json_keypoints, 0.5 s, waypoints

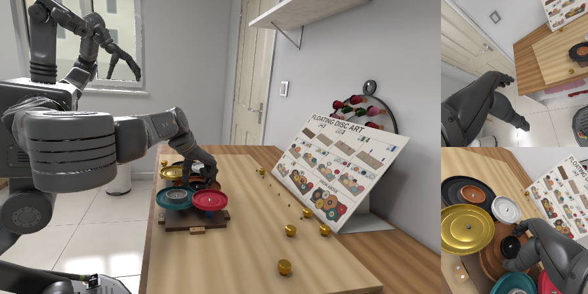R 424 -266 59, 0 0 -100, 97 23 0, 65, tips 15 6 124, 23 86 126, 6 87 125, -10 41 64, -22 40 57. L 280 248 348, 0 0 -100, -100 0 0, 96, tips 15 12 123, 21 -106 124, 4 -106 125, -13 -107 122, -28 -104 102. Base. Camera 158 -883 372, 46 84 -27, 89 -46 7
{"right": {"points": [424.9, -266.5, 178.9, 382.9, -276.2, 59.1, 465.9, -256.6, 58.7], "thumb": [15.4, 6.5, 124.3], "index": [23.2, 86.3, 125.5], "middle": [6.1, 87.2, 125.5], "ring": [-9.9, 40.8, 63.7], "little": [-22.0, 40.0, 57.0]}, "left": {"points": [279.6, 248.9, 468.0, 221.8, 248.4, 347.9, 337.8, 248.4, 348.2], "thumb": [15.1, 12.0, 123.1], "index": [21.1, -105.7, 124.2], "middle": [4.0, -106.2, 125.3], "ring": [-12.5, -106.9, 121.5], "little": [-28.1, -104.4, 102.2]}, "base": [0.0, 0.0, 0.000]}

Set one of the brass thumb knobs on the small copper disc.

{"right": {"points": [452.8, -303.4, 226.3, 410.2, -310.2, 106.5, 494.6, -296.4, 106.2], "thumb": [15.8, 5.8, 124.3], "index": [23.1, 86.5, 125.5], "middle": [6.1, 88.0, 125.5], "ring": [-9.9, 40.6, 65.9], "little": [-20.8, 39.7, 59.1]}, "left": {"points": [279.3, 249.1, 468.0, 221.6, 248.7, 347.9, 337.6, 248.6, 348.2]}}
